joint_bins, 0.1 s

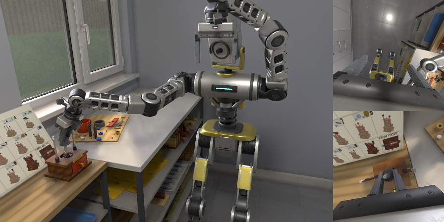R joints 83 6 68 53 94 79 33, 516 -597 157, 1 -48 -88, -100 -1 0, 25. L joints 147 -3 -116 42 -32 115 -134, 404 13 485, 0 0 -100, 0 -100 0, 110. Torso joints 358. Base. Camera 1306 192 624, -88 -35 -33, -36 93 -3

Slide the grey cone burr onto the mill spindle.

127 128 128 129 128 128 128 0 128 128 128 128 128 128 128 255 128 128 128 128
